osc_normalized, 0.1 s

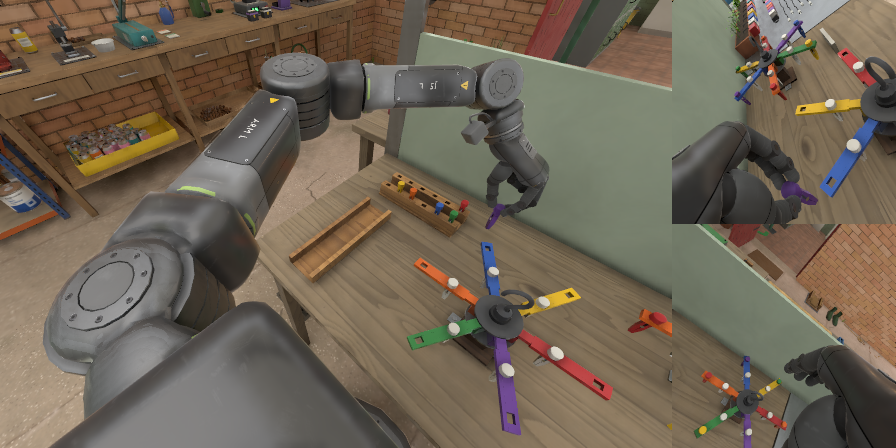R 415 -287 510, 0 0 -100, 100 0 0, 96, tips 15 -12 123, 21 106 124, 4 106 125, -13 107 122, -28 104 102. L 547 97 207, 0 0 -100, -15 99 0, 10, tips 14 -33 124, 24 -58 125, 7 -59 125, -10 -42 56, -22 -42 51. Base. Head 45 48. Camera 59 55 588, 45 47 -75, 71 -71 -2

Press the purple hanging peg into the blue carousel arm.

[0.000, -0.002, 0.000, 0.000, 0.000, 0.000, -1.00, 0.000, 0.000, 0.000, 0.000, 0.000, 0.000, 0.000, 0.000, 0.000, 0.000, 0.000, 0.000, 0.000, 0.000, 0.000, -0.027, -0.045, -0.034, 0.005, -0.005, -0.072, 1.00, 0.000, 0.000, 0.000, 0.000, 0.000, 0.000, 0.000, 0.000, 0.000, 0.000, 0.000, 0.000, 0.000, 0.000, 0.000, 0.000, 0.000, 0.000, 0.000, 0.000]
